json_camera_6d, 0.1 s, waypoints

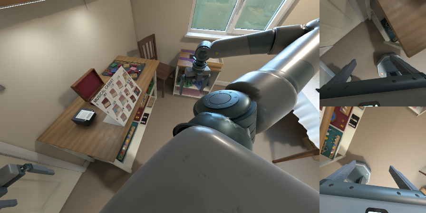R 206 -99 701, 0 61 79, 99 -10 8, 128. L -551 349 464, 0 61 79, 64 -60 47, 128. Base. Head -50 52. Camera 770, 0 -61 -79
{"right": {"position": [0.206, -0.099, 0.701], "rotation": [-0.126, -0.784, 0.608, 0.992, -0.101, 0.075], "gripper": 0.128}, "left": {"position": [-0.551, 0.349, 0.464], "rotation": [-0.765, -0.507, 0.396, 0.644, -0.605, 0.469], "gripper": 0.128}, "base": [0.000, 0.000, 0.000], "head": [-0.871, 0.908]}

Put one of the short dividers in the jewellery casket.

{"right": {"position": [0.207, -0.100, 0.704], "rotation": [-0.132, -0.783, 0.608, 0.991, -0.102, 0.084], "gripper": 0.128}, "left": {"position": [-0.550, 0.347, 0.464], "rotation": [-0.765, -0.509, 0.395, 0.644, -0.604, 0.469], "gripper": 0.128}, "base": [-0.001, -0.028, 0.034], "head": [-0.867, 0.907]}
